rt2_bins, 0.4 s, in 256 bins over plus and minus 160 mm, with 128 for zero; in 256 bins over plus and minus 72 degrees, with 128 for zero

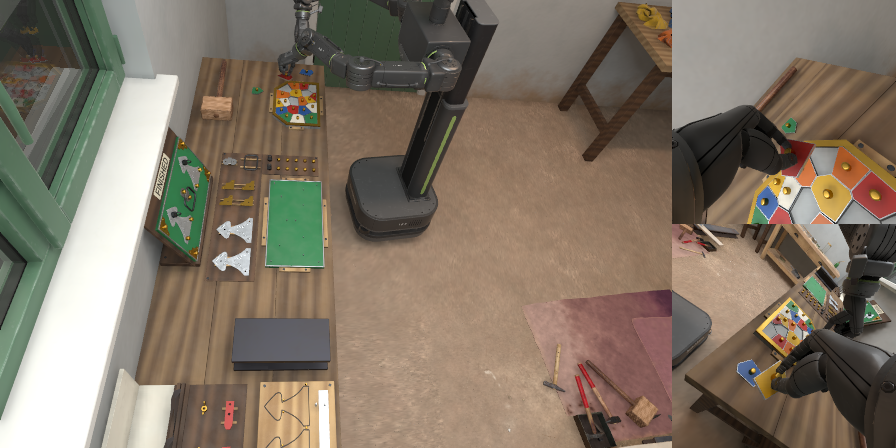R 483 -283 107, 0 0 -100, 13 99 0, 1, tips 11 29 105, 14 47 105, 5 38 54, -9 36 48, -18 34 44. L 587 -119 105, -1 0 -100, -95 30 0, 1, tips 12 -29 105, 13 -48 105, 5 -38 54, -9 -35 49, -18 -35 44. Base. Camera 830 1411 1251, -21 -54 -81, -97 20 11

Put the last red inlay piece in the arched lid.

0 128 128 128 128 128 128 254 129 128 128 128 128 128 128 128 128 128 128 128 128 128 128 128 128 128 128 128 128 255 128 128 128 128 128 128 128 128 128 128 128 128 128 128 128 121 104 129
